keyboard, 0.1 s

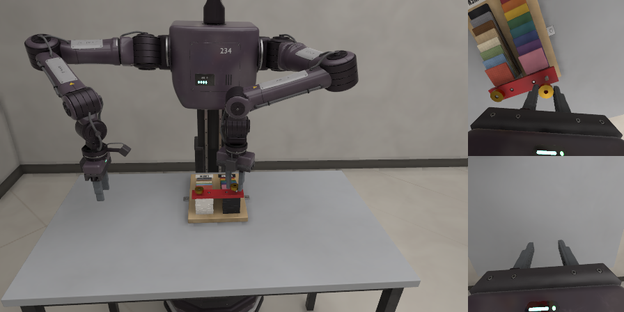R -385 581 846, 0 100 0, 8 0 -100, 49. L 19 582 898, 0 100 0, 94 0 -35, 29. Base. Camera 1553, 1 47 88, 100 -3 0

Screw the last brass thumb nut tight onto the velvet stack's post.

L> d1 w3 x29
